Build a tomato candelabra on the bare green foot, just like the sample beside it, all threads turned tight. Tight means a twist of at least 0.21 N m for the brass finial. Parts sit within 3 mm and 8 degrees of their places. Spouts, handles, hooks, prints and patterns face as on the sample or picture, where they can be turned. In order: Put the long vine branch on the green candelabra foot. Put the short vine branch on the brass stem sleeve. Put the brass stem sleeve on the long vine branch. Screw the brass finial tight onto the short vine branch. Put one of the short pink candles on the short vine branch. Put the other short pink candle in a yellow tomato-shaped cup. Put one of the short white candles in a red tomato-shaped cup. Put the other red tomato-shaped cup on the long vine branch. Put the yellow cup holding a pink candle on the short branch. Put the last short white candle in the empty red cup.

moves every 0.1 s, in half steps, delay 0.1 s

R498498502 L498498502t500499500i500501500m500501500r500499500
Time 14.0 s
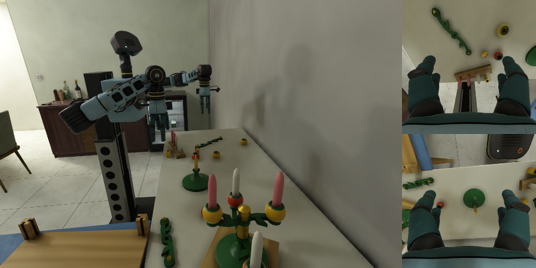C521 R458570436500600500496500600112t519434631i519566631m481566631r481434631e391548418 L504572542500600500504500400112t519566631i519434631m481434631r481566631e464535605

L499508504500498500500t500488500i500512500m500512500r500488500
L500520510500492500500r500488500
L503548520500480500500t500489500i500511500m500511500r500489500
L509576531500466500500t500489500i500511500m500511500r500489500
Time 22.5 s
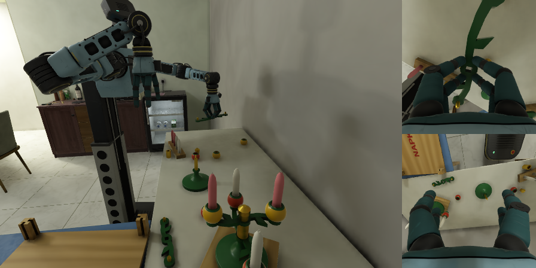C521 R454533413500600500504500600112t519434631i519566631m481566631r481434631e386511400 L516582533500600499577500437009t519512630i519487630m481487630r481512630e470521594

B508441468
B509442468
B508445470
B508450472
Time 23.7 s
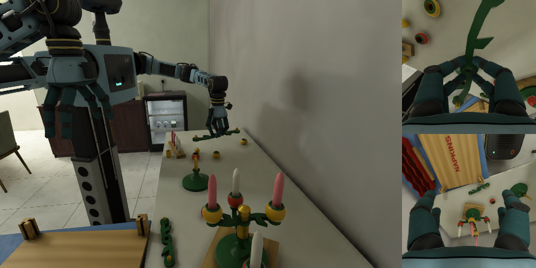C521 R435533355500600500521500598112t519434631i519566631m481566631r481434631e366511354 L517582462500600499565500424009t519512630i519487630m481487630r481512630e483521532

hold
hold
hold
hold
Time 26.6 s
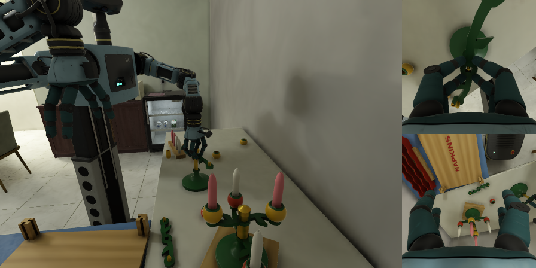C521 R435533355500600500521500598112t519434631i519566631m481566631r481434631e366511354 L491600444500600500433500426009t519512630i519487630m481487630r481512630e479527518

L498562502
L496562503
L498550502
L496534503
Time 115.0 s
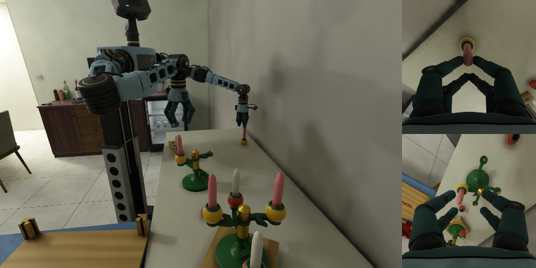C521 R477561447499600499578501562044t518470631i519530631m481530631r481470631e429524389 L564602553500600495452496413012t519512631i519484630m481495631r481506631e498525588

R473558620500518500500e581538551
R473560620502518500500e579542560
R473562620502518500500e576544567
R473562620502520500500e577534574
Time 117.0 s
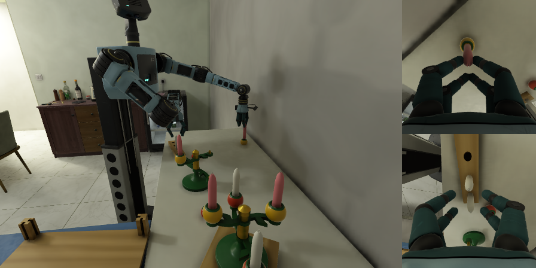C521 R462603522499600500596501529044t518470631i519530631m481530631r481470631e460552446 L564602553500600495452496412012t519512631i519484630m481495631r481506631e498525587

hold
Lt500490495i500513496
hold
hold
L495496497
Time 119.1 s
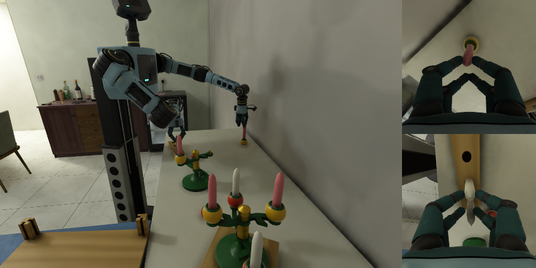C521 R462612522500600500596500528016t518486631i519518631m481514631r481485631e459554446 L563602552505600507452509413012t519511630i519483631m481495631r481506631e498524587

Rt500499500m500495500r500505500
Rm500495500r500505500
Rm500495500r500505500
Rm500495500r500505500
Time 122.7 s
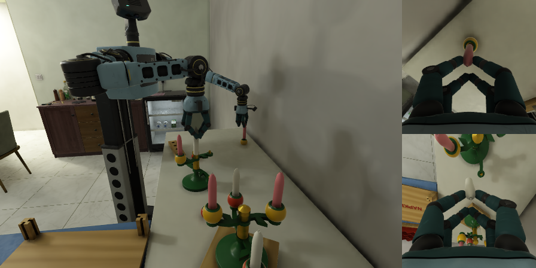C521 R496563410500600502596500528012t518488630i519517630m481505631r481494631e423512385 L563602552505600507452509413012t519512630i519484630m481495631r481506631e498523587

R511498454
hold
hold
R498498502498500498500
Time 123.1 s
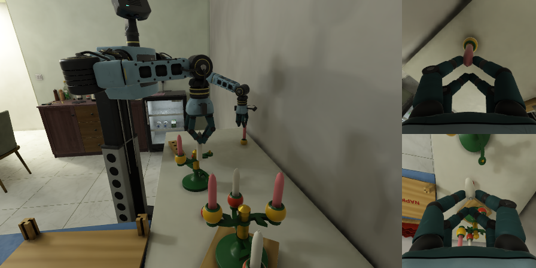C521 R498563401500600501596500528012t518488630i519517630m481505631r481494631e423510385 L563602552505600507452509413012t519512630i519484630m481495631r481506631e498523587

hold
hold
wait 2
R499498504 L497500505
hold
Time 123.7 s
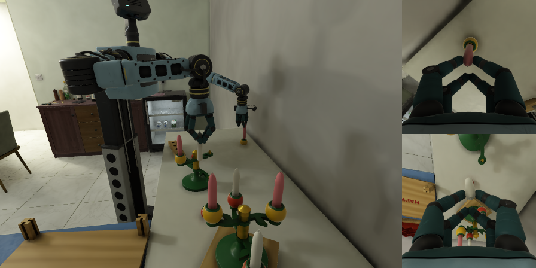C521 R498563401500600500596499528012t518488630i519517630m481505631r481494631e422510385 L563602552505600507452509413012t519512630i519484630m481495631r481506631e498523587

hold
R499498504 L498498502
L498498502
hold
hold
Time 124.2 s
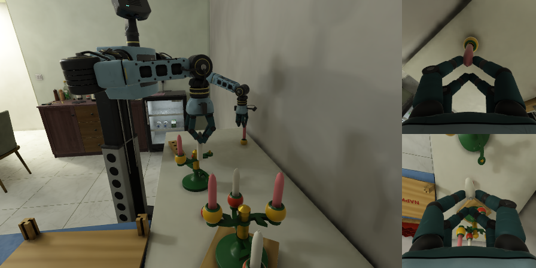C521 R498563402500600500596499528012t518488630i519517630m481505631r481494631e423511385 L563602552505600507452509413012t519512630i519484630m481495631r481506631e498523587

R508518462
R520540426
R524576413
R519602430
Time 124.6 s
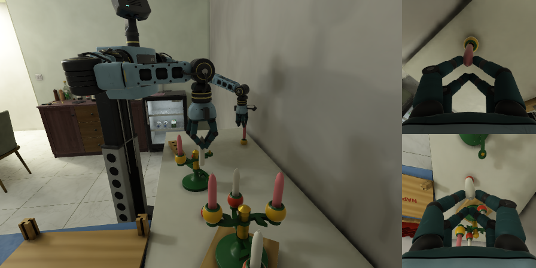C521 R500567395500600501596500528012t518488630i519517630m481505631r481494631e423511385 L563602552505600507452509413012t519512630i519484630m481495631r481506631e498523587

R510624460
R503630481
R499622494
R496606501498500498500
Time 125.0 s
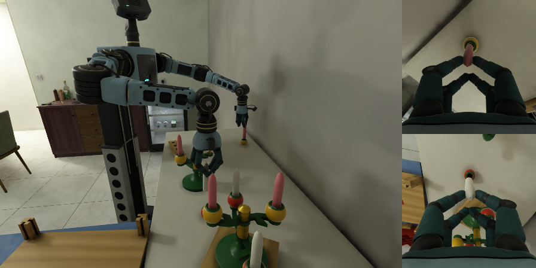C521 R503588387500600501596500528012t518488630i519517630m481505631r481494631e427517387 L564602552505600507452509413012t519512630i519484630m481495631r481506631e498523587

R496574503
R496546503
R498520500
R498508502
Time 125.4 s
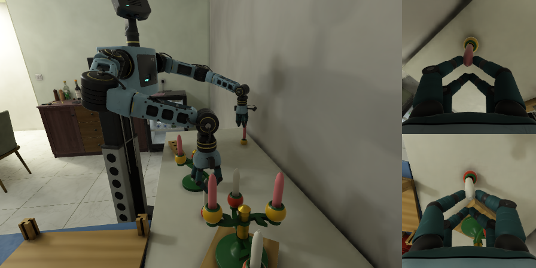C521 R503600387500600500596500528012t518488630i519517630m481505631r481494631e429522388 L564602552505600507452509413012t519512630i519484630m481495631r481506631e498523587

Rt500508497i500484494
hold
hold
R500500502502500498500 L496500501
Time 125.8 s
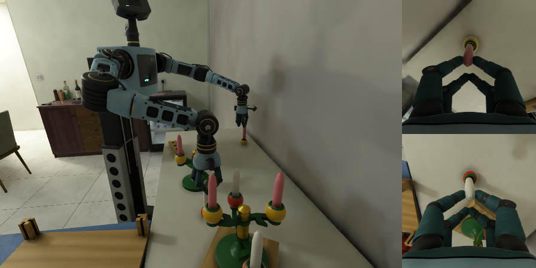C521 R503601387500600500596500528012t518488630i519516630m481505631r481494631e429522389 L563602552505600507452509413012t519512630i519484630m481495631r481506631e498523587

R502504502503500495500 L496504499
R500510500 L496506499
R498516500 L498506498
R498518502 L498506498
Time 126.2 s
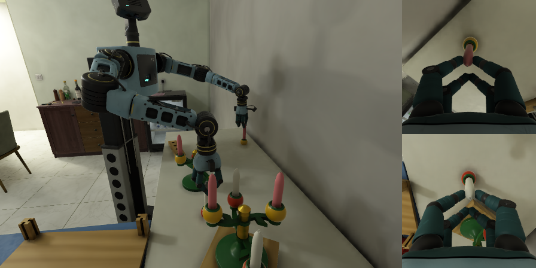C521 R503602387502600501596497528012t518488630i519516630m481505631r481494631e429522389 L563603552505600507452509413012t519512630i519484630m481495631r481506631e498523587

R498518502
hold
L496500503
hold
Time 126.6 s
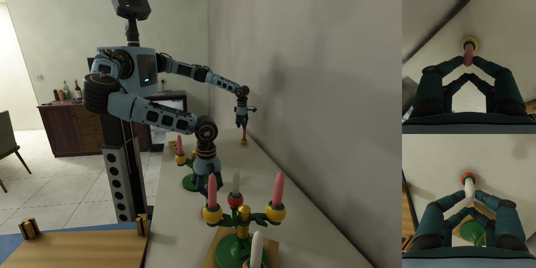C521 R503605387502600502596497528012t518488630i519516630m481505631r481494631e429524389 L563603551505600507452509413012t519512630i519484630m481495631r481506631e498524586

R498500500
hold
hold
L498502502
L498504502
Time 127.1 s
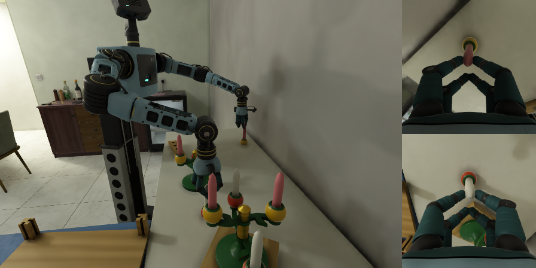C521 R503605387502600501596497528012t518488630i519516630m481505631r481494631e430524389 L563604552505600507452509413012t519512630i519484630m481495631r481506631e498524586

L498508502
L498508502
L499506506496500501500
L502502510490500504500
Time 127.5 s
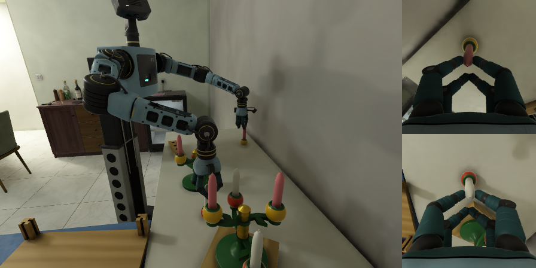C521 R503605387502600501596497528012t518488630i519516630m481505631r481494631e430524389 L563605552505600507452509413012t519512630i519484630m481495631r481506631e498525586

hold
hold
hold
hold
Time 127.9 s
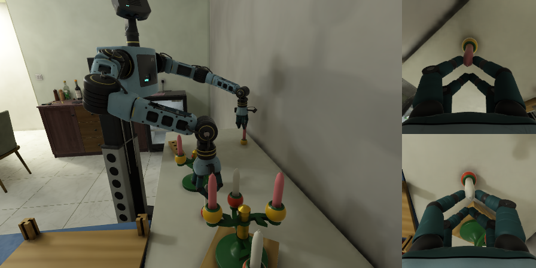C521 R503605387502600501596497528012t518488630i519516630m481505631r481494631e430524389 L564605553503600503452504413012t519512630i519484630m481495631r481506631e498525586

R498500502t500515493i500474487m500474483r500526484 L496500503t500484493i500525487m500526484r500474484
R498502502t500525486i500462475m500463470r500537471 L496504503t500475486i500538475m500537470r500463470
R498510502t500527484i500460472m500461466r500539467 L496510503t500473484i500540471m500539466r500461466
R498516500i500460471m500461465r500539466 L496518503m500539466r500461466
R498522500 L496524503
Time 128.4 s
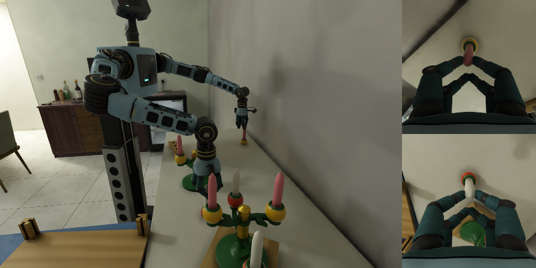C521 R503606387502600501596497528010t518489630i519515630m481504631r481495630e430524389 L564606553503600503452504412010t519511630i519485630m481496630r481505630e498525586

R500526500 L496526503
R498526502500500500500 L496526503
R498526500e511504506 L496526503
R498526500 L496526503
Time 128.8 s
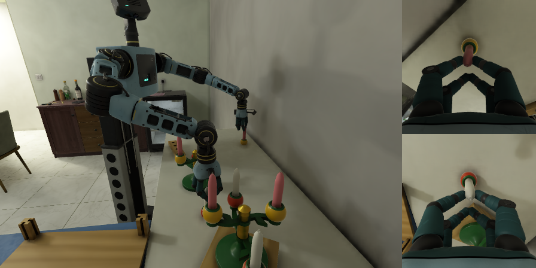C521 R503609387503600502596497528010t518489630i519515630m481504631r481495630e431525390 L563609553504600503452504412010t519511629i519485630m481496630r481505630e498527585

Rt501526484i500461473
hold
hold
R500524502
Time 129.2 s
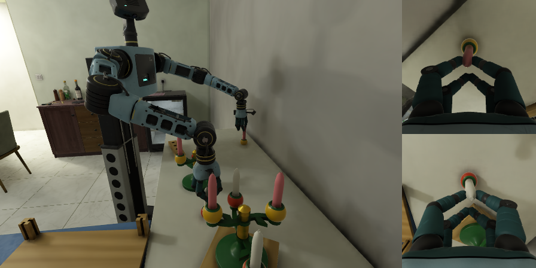C521 R503609387503600503596496528010t519490629i519516629m481504631r481495630e432525390 L563609553506600502452505412010t519510629i519484629m481496630r481505630e498527584

R500522502 L498520502
R500510502 L498510502
R500494502 L498494498
R502466502 L487470482503506506500
R502438500 L473448462501512504500
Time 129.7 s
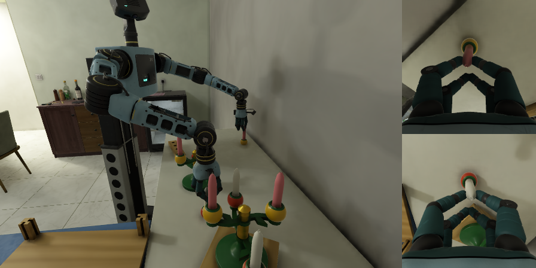C521 R503609387503600503596497528010t519490629i519516629m481504631r481495630e431525390 L563609553505600502452505412010t519510629i519484629m481496630r481505630e498527585

R498426502 L453434435500518502500
R490438504 L435436415500518500500
R492462503 L429446402500520502500
L432452396500520502500
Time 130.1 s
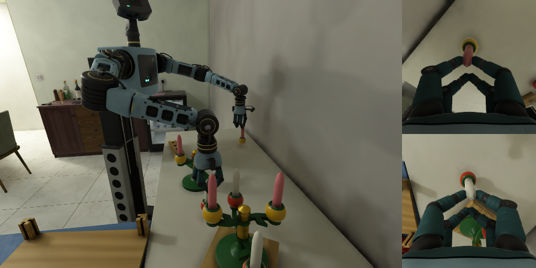C521 R503599387503600501596497528010t519490629i519516629m481504631r481495630e428521388 L557600543504600503445505417010t519510629i519484629m481496630r481505630e498523589

L436458393500522502500
L434458393500524500500
L430458396500526500500
L431456398500528500500
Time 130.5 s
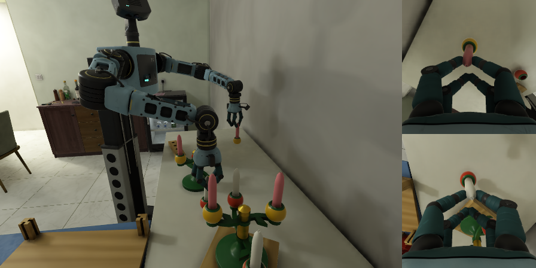C521 R504597387502600502596497528010t519490629i519516630m481504631r481495630e428520388 L546593525504600503434505425010t519510629i519484629m481496630r481505630e500520584

L431458398500528502500t500475484i500540473
L432458398500530502500
L432460398498530502500
L432458398498528500500
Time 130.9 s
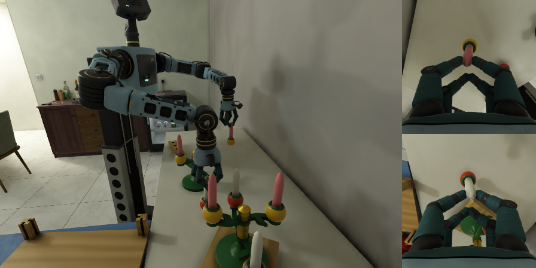C521 R503597387502600502596497528010t519490629i519516630m481504631r481495630e428520388 L534585507504600503423505437010t519510629i519484630m481496630r481505630e502518575

L432460398500528500500
L432458398500526500500
L432458398500526500500
L431458398498524500500
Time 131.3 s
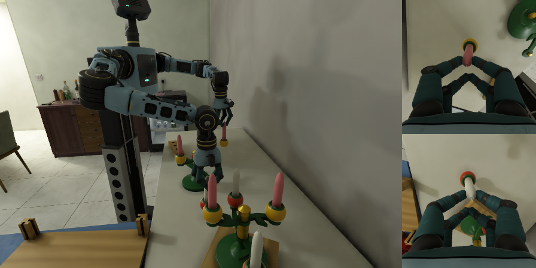C521 R503597387502600502596497528010t519490629i519516630m481504631r481495630e428520388 L523578488504600503413505451010t519510629i519484630m481496630r481505630e502516561

L432460398498522500500
L433462400498518500500
L441472410500516500500
L450482427500516498500
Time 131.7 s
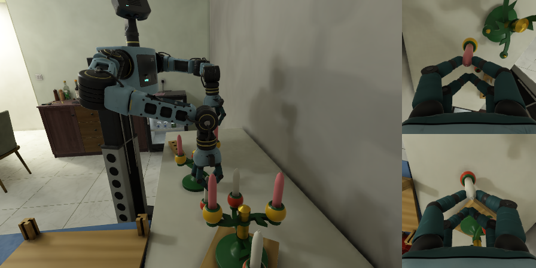C521 R503597387502600502596497528010t519490629i519516630m481504631r481495630e428520388 L512572470504600502407505463010t519510629i519484630m481496630r481505630e499513545

L466492453500514498500
L482500477498510498500
L493504495
L496504503498502500500
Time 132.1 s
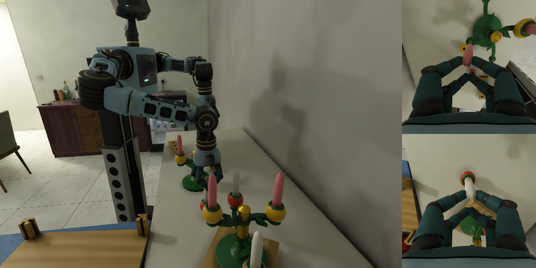C521 R503597387502600502596497528010t519490629i519516630m481504631r481495630e428520388 L505570459505600502404506471010t519510629i519484630m481496630r481505630e495512535

hold
hold
hold
L498498502
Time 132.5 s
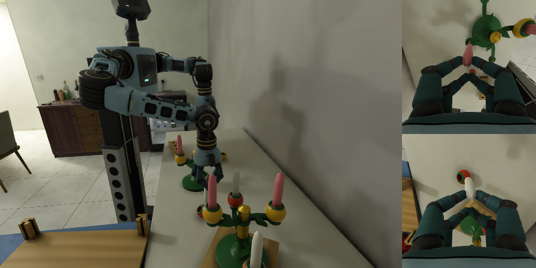C521 R503597387502600502596497528010t519490629i519516630m481504631r481495630e428520388 L505570459505600502404505472010t519510629i519484630m481496630r481505630e495512535

hold
hold
hold
hold
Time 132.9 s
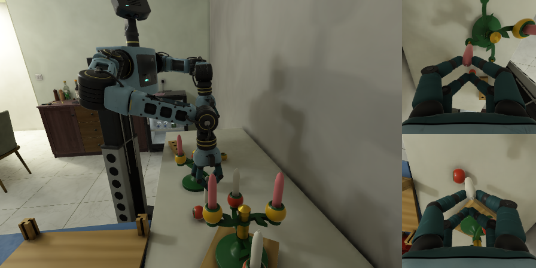C521 R503597387502600502596497528010t519490629i519516629m481504631r481495630e428520388 L505570459505600501404505472010t519510629i519484630m481496630r481505630e495512535

hold
hold
hold
hold
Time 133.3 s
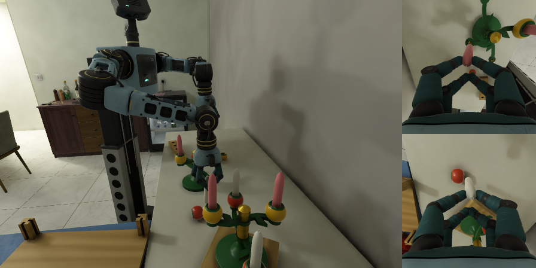C521 R503597387502600502596497528010t519490629i519516630m481504631r481495630e428520388 L505570459505600501404505472010t519510629i519484630m481496630r481505630e495512535

hold
hold
hold
hold
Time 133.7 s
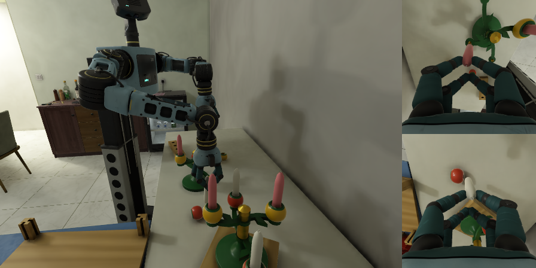C521 R503597387502600502596497528010t519490629i519516630m481504631r481495630e428520388 L505570459505600501404505472010t519510629i519484630m481496630r481505630e495512535

hold
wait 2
R498496502 L499498504
R498484502t499520489i501465480m500466474r500534474 L505494507t500479489i500535479m500534474r500466474
R498464502500502500500t499517492i501470485m500470479r500529480 L517486515t500483492i500530485m500529480r500471480
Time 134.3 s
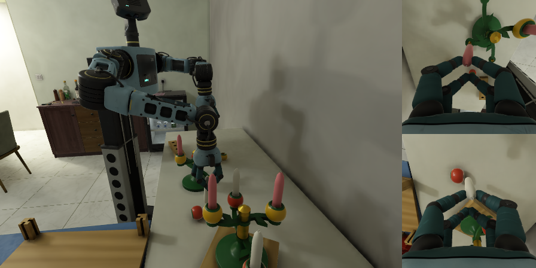C521 R503597387502600502596497528010t519490629i519516630m481504631r481495630e428520388 L505570459505600501404505472010t519510629i519484630m481496631r481505630e495512535

R497432507500504500500t500514494i501474488m500474483r500526484 L535474527t500486494i500526488m500526484r500474484
R496402513500506500500t500513495i501477490m500476486r500523486 L553464540t500487495i500523490m500523486r500477486
R494384527500508500500t500512495i501479491m500478487r500521488 L569454551t500488495i500521491m500521488r500479488
R493382546500512500500t500511495i501481492m500480488r500520489 L578448556t500489496i500519492m500520489r500480489
